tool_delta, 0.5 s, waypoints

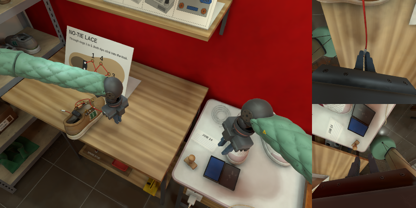R 242 732 371, -26 97 -5, 21 0 -98, 24. L -183 847 573, -2 100 -5, 67 6 74, 6. Base. Camera 928, -1 79 62, 100 1 0

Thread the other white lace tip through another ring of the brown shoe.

R499500500 L425557510496495498501 B500500500
